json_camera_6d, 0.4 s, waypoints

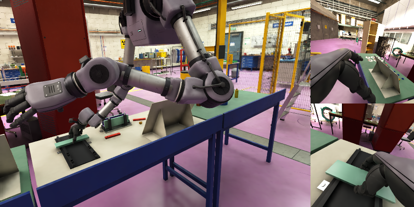R -534 235 1187, -24 97 4, -61 -18 77, 49, tips 15 15 125, 23 79 125, 5 79 125, -11 40 59, -27 38 54. L -323 15 504, -58 54 61, 73 2 68, 96, tips 15 12 123, 26 -105 124, 5 -106 125, -16 -106 122, -40 -102 103. Base. Camera 569, -4 -96 -28
{"right": {"position": [-0.534, 0.235, 1.187], "rotation": [-0.754, -0.166, -0.635, -0.609, -0.184, 0.772], "gripper": 0.049, "thumb": [0.015, 0.015, 0.125], "index": [0.023, 0.079, 0.125], "middle": [0.005, 0.079, 0.125], "ring": [-0.011, 0.040, 0.059], "little": [-0.027, 0.038, 0.054]}, "left": {"position": [-0.323, 0.015, 0.504], "rotation": [-0.355, -0.841, 0.408, 0.734, 0.020, 0.679], "gripper": 0.096, "thumb": [0.015, 0.012, 0.123], "index": [0.026, -0.105, 0.124], "middle": [0.005, -0.106, 0.125], "ring": [-0.016, -0.106, 0.122], "little": [-0.040, -0.102, 0.103]}, "base": [0.000, 0.000, 0.000]}

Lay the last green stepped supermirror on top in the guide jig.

{"right": {"position": [-0.536, 0.207, 1.179], "rotation": [-0.756, -0.165, -0.634, -0.604, -0.199, 0.772], "gripper": 0.034, "thumb": [0.018, 0.053, 0.113], "index": [0.021, 0.058, 0.121], "middle": [0.005, 0.059, 0.119], "ring": [-0.011, 0.041, 0.056], "little": [-0.027, 0.039, 0.052]}, "left": {"position": [-0.323, 0.015, 0.504], "rotation": [-0.347, -0.845, 0.407, 0.733, 0.027, 0.680], "gripper": 0.096, "thumb": [0.015, 0.012, 0.123], "index": [0.026, -0.105, 0.124], "middle": [0.005, -0.106, 0.125], "ring": [-0.016, -0.106, 0.122], "little": [-0.040, -0.102, 0.103]}, "base": [0.001, 0.000, 0.000]}
